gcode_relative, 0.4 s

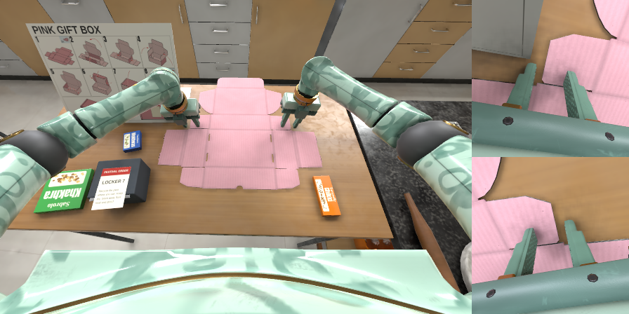R 576 -194 815, 1 10 -99, -2 -99 -10, 36. L 575 161 816, 22 -10 -97, -2 -99 10, 36. Base. Head 0 60. Camera 139 0 1336, 50 0 -87, 0 -100 0

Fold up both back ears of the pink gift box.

T1 G91 G1 X1.0 Y15.3 Z1.9 A0.0 B0.0 C0.0 S36.2
T2 G91 G1 X-0.5 Y-14.1 Z3.6 A0.0 B0.0 C0.0 S35.9
